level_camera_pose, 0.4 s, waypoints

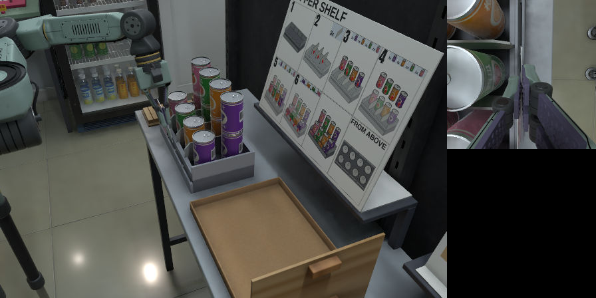R -163 554 896, 20 95 -26, -92 9 -37, 1. Base. Camera 655, -1 59 81, 100 1 0
R459638474520595474408509463001 B500500500

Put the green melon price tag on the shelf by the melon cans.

R459642474520595474408509463000
